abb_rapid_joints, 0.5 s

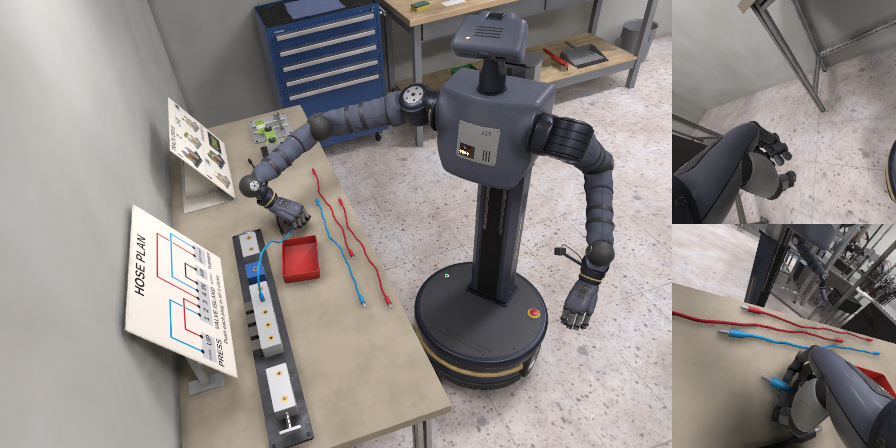R joints 63 63 -71 59 111 -104 -116, 441 -480 852, -13 -6 -99, -41 91 0, 5, tips 17 32 106, 18 62 108, 6 44 74, -10 40 66, -21 39 60. L joints -51 5 27 120 44 -41 -32, 201 363 659, 0 0 -100, -100 0 0, 15, tips 15 -32 124, 21 -62 125, 4 -62 126, -12 -63 122, -28 -65 109. Torso joints 671. Base. Camera 1255 518 1936, -53 -53 -66, -61 78 -13
T_ROB_R: MoveAbsJ [63.2,62.7,-71.1,58.7,111.3,-104.4,-115.9], vmax, fine, tool0;
T_ROB_R: g_MoveTo 5.3;
T_ROB_R: Set_thumb [17.1,32.2,106.4];
T_ROB_R: Set_index [17.9,61.5,107.7];
T_ROB_R: Set_middle [6.4,43.6,74.4];
T_ROB_R: Set_ring [-9.9,40.2,65.9];
T_ROB_R: Set_little [-20.9,39.2,59.5];
T_ROB_L: MoveAbsJ [-51.4,5.4,27.2,120.3,44.2,-41.2,-31.6], vmax, fine, tool0;
T_ROB_L: g_MoveTo 15.1;
T_ROB_L: Set_thumb [15.1,-31.7,124.2];
T_ROB_L: Set_index [21.0,-61.8,125.5];
T_ROB_L: Set_middle [4.1,-61.8,125.6];
T_ROB_L: Set_ring [-12.5,-62.8,121.7];
T_ROB_L: Set_little [-27.7,-64.9,109.2];
Set_torso [671.3];
Set_base [0.0,0.0,0.0];

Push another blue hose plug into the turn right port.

T_ROB_R: g_MoveTo 0.0;
T_ROB_R: Set_thumb [18.5,40.3,102.2];
T_ROB_R: Set_index [20.3,50.3,103.2];
T_ROB_R: Set_middle [6.5,43.6,72.4];
T_ROB_R: Set_ring [-10.0,40.2,65.3];
T_ROB_R: Set_little [-21.4,39.3,58.9];
T_ROB_L: g_MoveTo 15.2;
T_ROB_L: Set_thumb [15.4,-31.1,124.8];
T_ROB_L: Set_index [21.0,-61.7,125.5];
T_ROB_L: Set_middle [4.1,-61.9,125.7];
T_ROB_L: Set_ring [-12.5,-63.0,121.8];
T_ROB_L: Set_little [-27.7,-65.2,109.0];
